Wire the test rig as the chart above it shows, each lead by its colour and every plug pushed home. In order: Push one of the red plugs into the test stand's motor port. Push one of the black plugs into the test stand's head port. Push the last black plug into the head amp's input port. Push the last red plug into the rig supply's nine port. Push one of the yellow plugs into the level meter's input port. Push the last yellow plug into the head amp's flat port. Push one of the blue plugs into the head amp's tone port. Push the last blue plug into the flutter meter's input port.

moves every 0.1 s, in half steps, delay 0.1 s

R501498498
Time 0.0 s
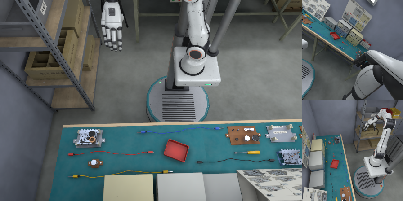C563 R460711457500600499500499400136t521485675i530648677m506649678r482650673l460647646e551633456

Ri499500500m500497500
Ri497500500m500473498r500485502l500497502
Ri494500500m501438479r501441491l502469509
Ri493500499m502423446r502416458l509424494
Rm503444439r503429424l510414454
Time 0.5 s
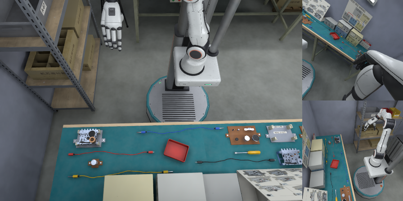C563 R460711457500600499500499400127t521485675i527648677m506617674r482627674l461638650e551633456

Rm502476456r501467434l505445433
Rm501495483r501494465l502484452
Rm500499491l500501479
Rm500500494r501500497l502500495
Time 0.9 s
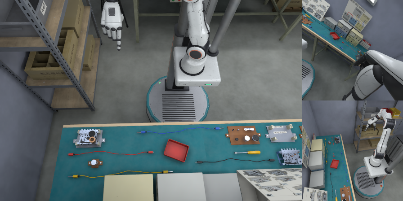C563 R460711457500600499500499400097t521484675i522643678m509562612r485556597l469554592e551633456

R502502499r501501498l501500497
R502510499l501501498e500512500
R504522499e502524499
R503532497l500501498e502536499
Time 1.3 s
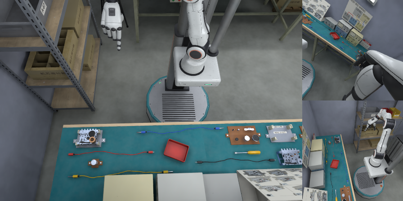C563 R460712457500600499500499400097t521484675i522643678m509562606r486557594l470554587e551634456

R501540498e500540500
R501548498e498542501
R502552499e498542501
R502544499e500542500
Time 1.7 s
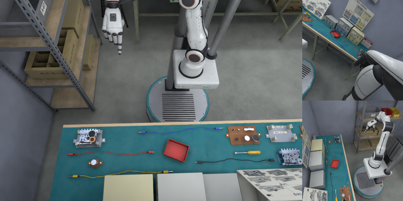C563 R460722457501600499500499400097t521484675i522643678m509562606r486557593l469555585e551643456

R502540499e500542500
R501538498e502540499
R501540498e500540500
R502538499e500540500
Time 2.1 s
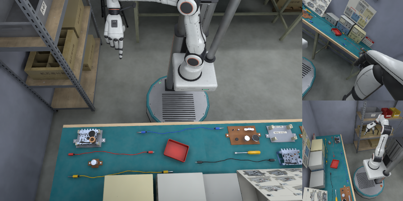C563 R460731457500600499500499400097t521484675i522643678m509562606r486557593l469555585e551652456

R502538499e500540500
R502540499e500540500
R501538498e502540499
R501536498e502540499
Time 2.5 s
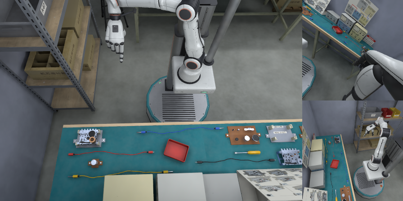C563 R460741457500600499500499400097t521484675i522643678m509562606r486557593l469555585e551661456

R501540498e502542499
R502540499e500542500
R502538499e502540499
R502538499e502540499
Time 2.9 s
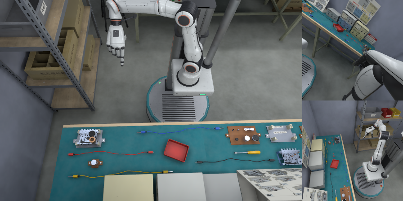C563 R460749457500600499500499400097t521484675i522643678m509562606r486557593l469555585e551670456

R501540498e502540499
R501534498e502540499
R501524498e502538499
R502514499e502524499
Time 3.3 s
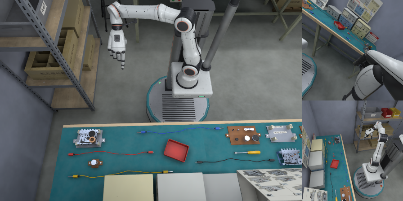C563 R460758457500600499500499400097t521484675i522643678m509562606r486557593l469555585e551679456

hold
hold
hold
hold
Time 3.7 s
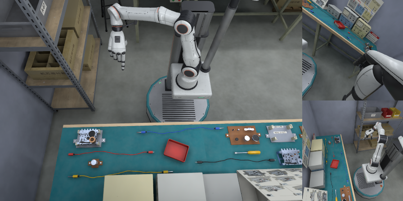C563 R460760457500600499500499400097t521484675i522643678m509562606r486557593l469555585e551682456

R508502477t500504501i499497500
R514506453501498498500t500510501i499492500
R519508426t500514501i500492499
R523512406501498498500t500513500i500494498
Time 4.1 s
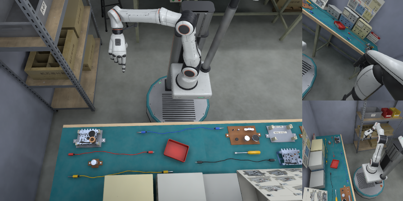C563 R462761450502600500501500400086t522492677i521635679m509562606r486557593l469555585e552681455

R526512399501498498500t500512500i500493499
R527512397501498496500t500513500i500488500
R525512397499498496500t500513500i500486500
R524512400499498498500t500512500i500487500
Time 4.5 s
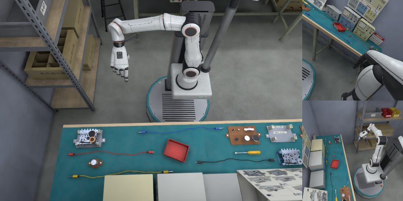C563 R467764428505600503502502400063t522508677i521624678m509562606r486557593l469555585e558680449

R526512399499498498500t500510499i500487492
R526514399t500509495i501488486
R526514399497500497500t500510487i502488480
R528512399497500497500t501509483i502490486
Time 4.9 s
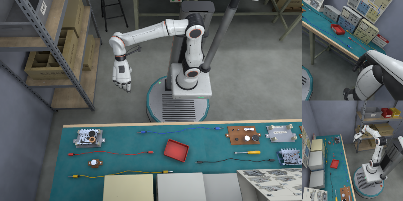C563 R473767406508600504504504400040t522522674i522605667m509562606r486557593l469555585e561679446

R526512399497500497500t500504491i502490493
R526512399t501505490i501490499
R525512397495500497500t501509494i500495500
R526512399495500497500t502511494i500495500
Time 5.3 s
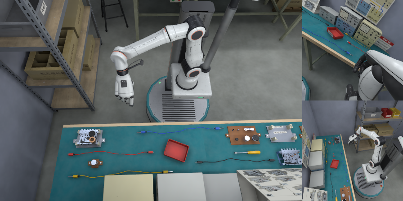C563 R478770384511599504504504400025t523531658i524593657m509562606r486557593l469555585e561679443

R524514400497500497500t501509499
R525512397497502497500t501506500
R524512402495502497500t500502500
R524512402495502497500t500501500i500499500
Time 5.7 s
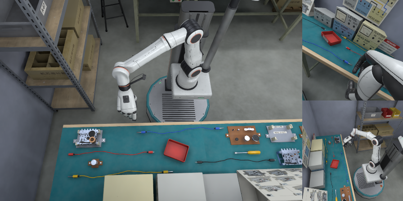C563 R484773362515599504504504400013t524542655i525590657m509561606r486557593l469555585e557680438

R524514400495502497500t500498500
R524512400495502495500t501502498i501495498m500500498r500500499l501500499
R524512402495502495500t500502500i500499500m500501500r500500501l501500500
R524512400495502495500t500504499i500497499m500500499r499500500l501500499
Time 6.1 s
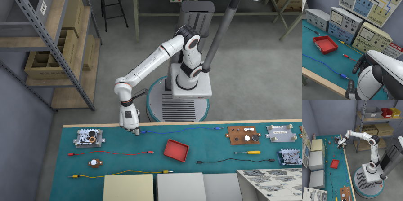C563 R490776340519598503504503400011t524542654i525588656m509561604r486557593l470555584e552683430

R524512402495502495500t500501501i500502501m500500501r500500501l500500501
R524512402496502495500i500501500m500500501
R523512406496502495500
R520512417495502495500
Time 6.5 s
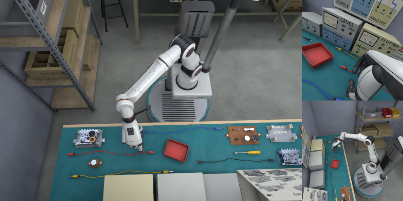C563 R495779319523597503503503400010t524544655i525589657m509561605r486557594l470555585e546687420

R514508440495502497500
R509502464496502499500
R504498484496502499500
hold
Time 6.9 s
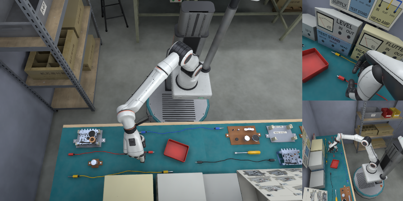C563 R498781307526597502502501400010t524544655i525590657m509562605r486557594l470555585e543692412

hold
hold
hold
hold
hold
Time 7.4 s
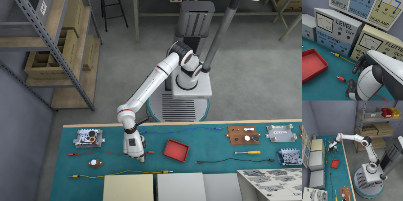C563 R498781307526597501502500400010t524544655i525590657m509562605r486557594l470555585e543692412

R501496502
hold
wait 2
R513510503
R524526504
